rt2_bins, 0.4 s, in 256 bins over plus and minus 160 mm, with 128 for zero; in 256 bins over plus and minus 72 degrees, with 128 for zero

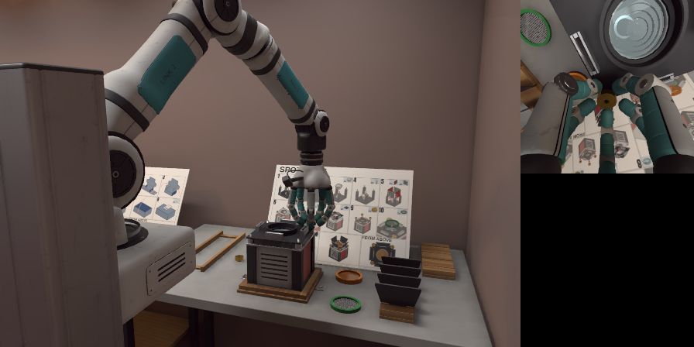R 606 -195 960, 0 0 -100, 97 23 0, 32, tips 0 -24 147, 23 -7 146, 14 19 146, -14 19 146, -23 -7 147. Base. Camera -399 -443 1262, 92 36 -17, 36 -93 -1

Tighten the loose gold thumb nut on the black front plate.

0 128 128 128 127 128 207 204 128 128 128 128 128 128 128 128 128 128 128 128 128 128 128 128 128 128
